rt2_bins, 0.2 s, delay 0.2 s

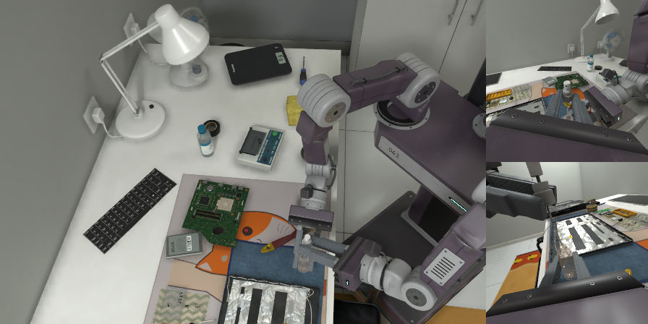R 506 -65 41, 71 59 -37, 64 -77 0, 28. L 498 -61 157, 32 -88 -34, -94 -24 -25, 25. Camera 810 236 1109, -29 -50 -82, -80 59 -8

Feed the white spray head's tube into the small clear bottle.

0 128 128 128 128 128 128 205 129 128 113 128 128 128 221
